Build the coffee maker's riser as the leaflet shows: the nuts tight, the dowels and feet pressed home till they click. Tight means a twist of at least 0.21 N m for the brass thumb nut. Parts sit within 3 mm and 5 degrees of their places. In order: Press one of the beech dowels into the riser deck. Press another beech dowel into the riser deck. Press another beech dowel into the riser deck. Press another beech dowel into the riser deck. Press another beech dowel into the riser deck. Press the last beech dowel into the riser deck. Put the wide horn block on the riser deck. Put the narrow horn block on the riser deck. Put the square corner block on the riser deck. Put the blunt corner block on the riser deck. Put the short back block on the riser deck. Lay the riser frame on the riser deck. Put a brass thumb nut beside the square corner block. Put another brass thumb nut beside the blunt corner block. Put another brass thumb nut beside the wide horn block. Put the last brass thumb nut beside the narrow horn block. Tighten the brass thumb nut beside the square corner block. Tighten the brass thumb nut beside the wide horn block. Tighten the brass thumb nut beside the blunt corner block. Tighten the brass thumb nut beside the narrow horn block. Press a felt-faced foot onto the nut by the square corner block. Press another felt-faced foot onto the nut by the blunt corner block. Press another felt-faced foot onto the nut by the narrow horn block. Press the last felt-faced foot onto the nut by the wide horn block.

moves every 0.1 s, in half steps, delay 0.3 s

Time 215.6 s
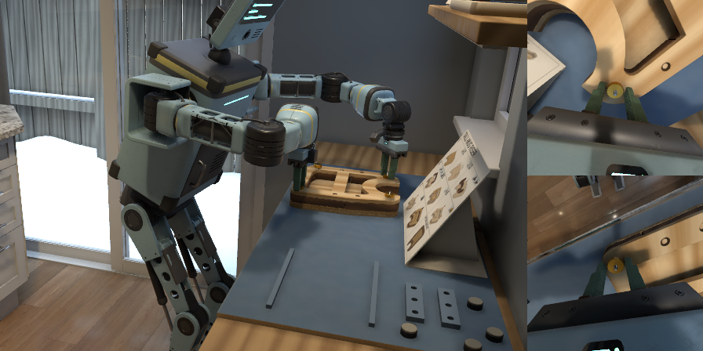C519 R537641636500600501532499595034e507587565 L612641674500600500453500588035e570580737

R500500500500386500500 L500500500500386500500
R502500499500400500489 L499498498500402500488
R500500500500442500500 L500500500500444500500
R500500500
L500500500500498500500
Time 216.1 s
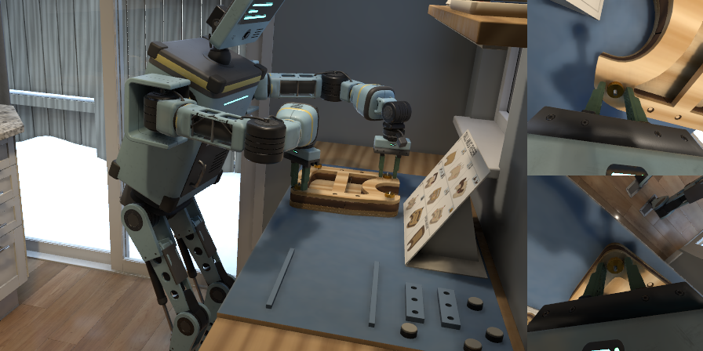C519 R537641636500600501432500573034e507586565 L612641674500600500400500502035e570579737

hold
R500500500499500498494 L500500500500500500495
hold
hold
R500500500500548500500e500494500 L500500500500546500500
R500500500500594500500 L500500500500592500500
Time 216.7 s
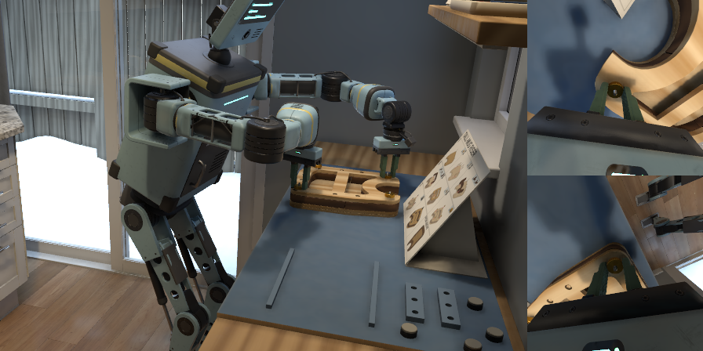C519 R537641636500600501416500554027e507586565 L612641674500600500403500477026e570579737

R500500500500610500500 L500500500500610500500e500498500
R500500500500612500500 L500500500500612500500
R500500500500614500500 L500500500500614500500
R502500499500612500500 L500500500500612500500e498500501
R502500499500612500500 L500500500500612500500
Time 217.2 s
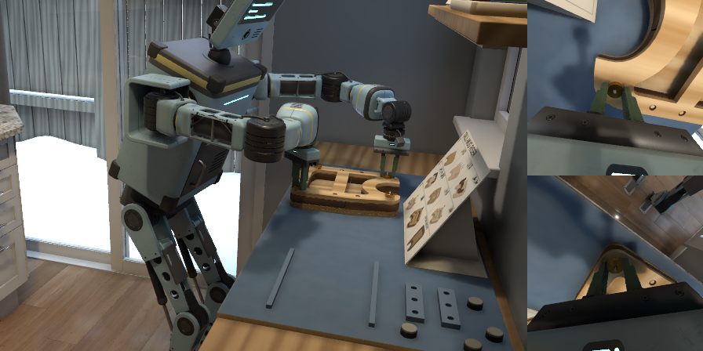C519 R537641636501600500456500590027e507585565 L612641674500600500405500530025e570579737

R502500499500612500500 L500500500500612500500
R502500499500614500500 L500500500498614501500e501500502
R502500499500614500500 L500500500498614501500
R501500497500614500500 L500500500500612500500
R501500497500612500500 L500500500500612500500e500500500
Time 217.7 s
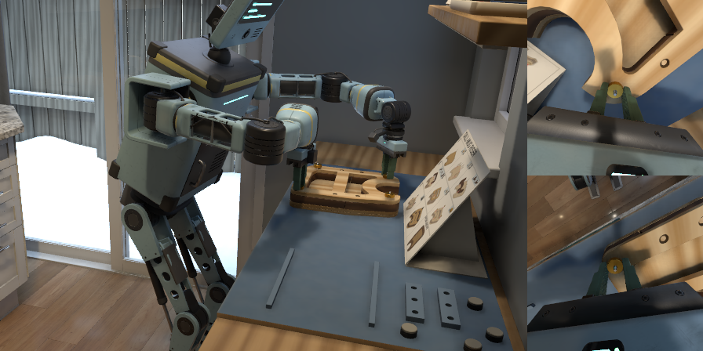C519 R537641636501600500556499583027e507587565 L612641674500600501479500598025e569580737

R501498497500612500500 L500500500500612500500
R499498498500612500500 L500500500500612500500
R500498500500612500500 L500500500500612500500e500500500
R500498500500612500500 L500500500500612500500
R500498500500612500500 L500500500500612500500
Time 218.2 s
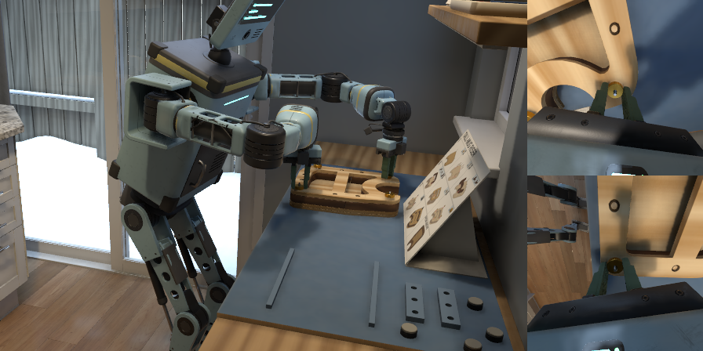C519 R537642636501600500600499492027e507589565 L612641674500600500575500566025e570580737

R500498500501612502500e499502498 L500498500500612500500e499500498
R500498500501616502500 L500498500500614500500
R499498498500616500500 L500498500500612500500
R499500498500614500500 L500498500500612500500e502498496
R500500500500604500500 L500498500500606500500
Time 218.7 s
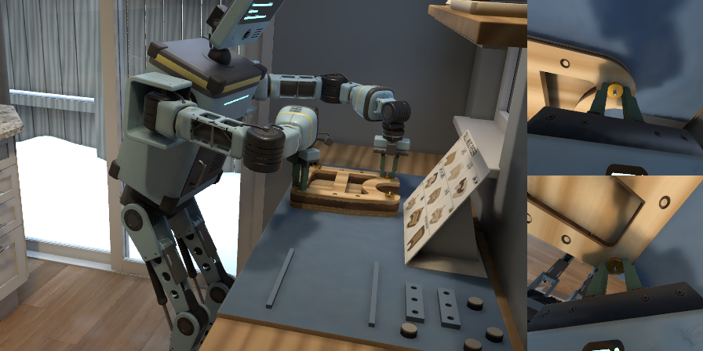C519 R537641636500600500544500410028e507591565 L612641674500600500595500468025e569581737

R500500500500568500500 L500498500500568500500
L499500498500528500500
hold
hold
R500500500500544500500 L500500500500544500500
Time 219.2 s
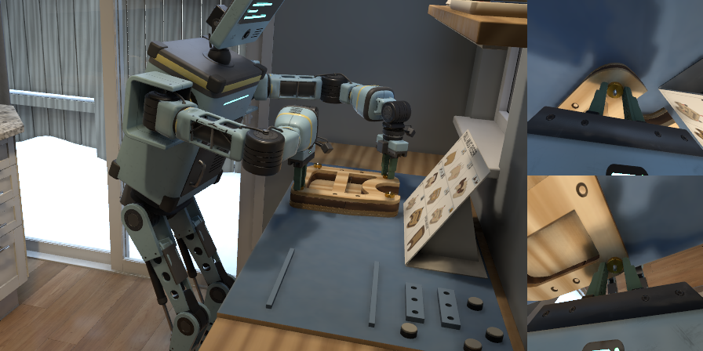C519 R537641636500600501456501410027e506593565 L613641674500600500534500406027e569581737

R500500500500580500500 L500500500500578500500
R500500500500558500500 L500500500500558500500
L500500500500522500500
R500500500500506500500
hold
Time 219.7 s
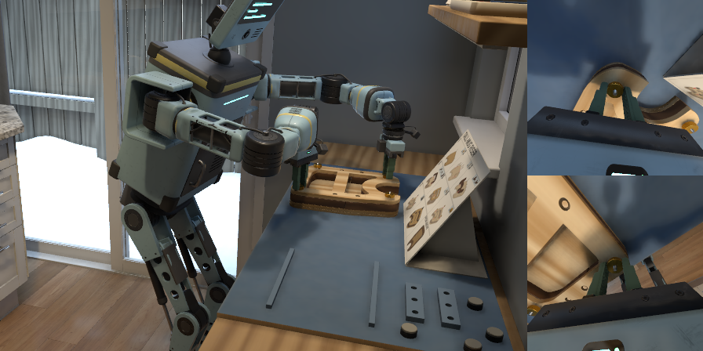C519 R537641636501600500430501429026e506594565 L613641674500600500504500400027e569582737

hold
R500500500500550500500 L500500500500548500500e500492500
R500500500501600502500 L500500500500596500500
R500500500501618502500 L500500500500614500500
R500500500500610500508 L500500500500610500508
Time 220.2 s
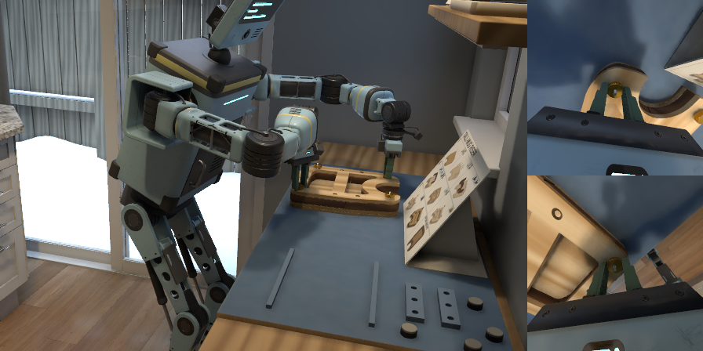C519 R537641636501600500424501434026e506594565 L612641674500600500493500400026e569582737

R500500500500570500500 L500500500500572500500e501496497
R500500500500526500500
L500498500500504500500
hold
hold
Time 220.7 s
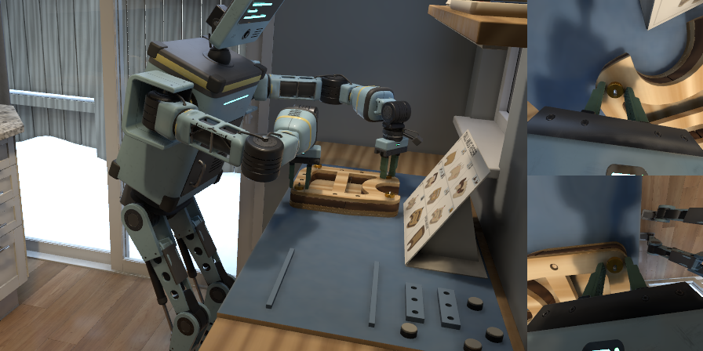C519 R537641636500600501401500515036e506597566 L612641674500600500421500439036e569582737

hold
R500486500 L500484500
R501468497500496500500 L502466499500498500500
R502444489500484500500e503458493 L503444493500484500500
R504432478500466500500e498430482 L501434487500464500500
R510450460500438500500e486444471 L493454478500436500500
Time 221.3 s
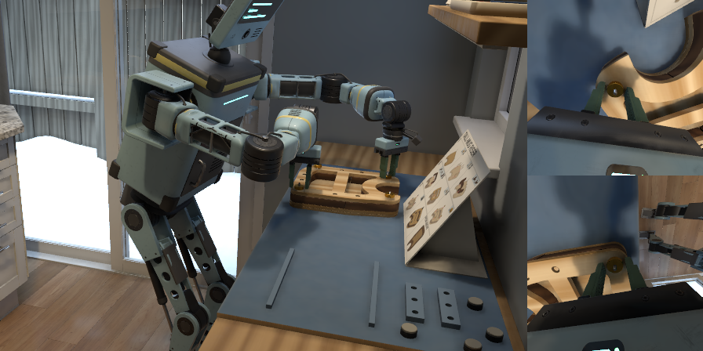C519 R537640636500600500401500517036e506596566 L612640674500600500420500440036e569581737

R511482445500416500500e474478464 L483484471500412500500
R513498436500406500500 L480500466501402502500
R514500438500402500500 L480498466501398502500
R512500439500402500500 L476500468500396500500e501492480
R512498439500402500500 L476500468502398499500e499490481
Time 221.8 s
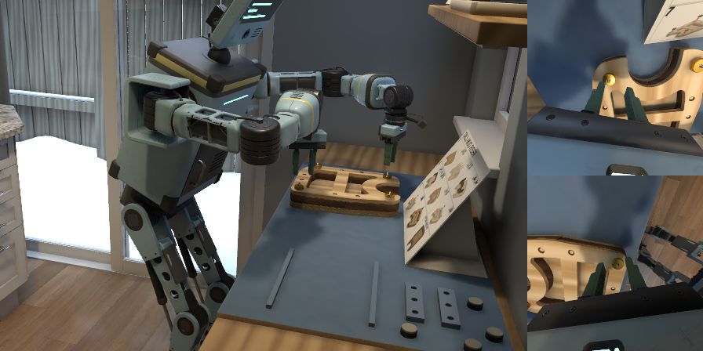C519 R539628628501600500404501474036e503585560 L611628670500600500454500411036e570576734

R514498438500402500500 L477498469500398500500e502492477
R515500440500404500500 L476500468500400500500e499494481
R513500441499406498500 L479500468500402500500
R513500441499406498500 L479500468500402500500
R513498441500406500500 L479498468500402500500
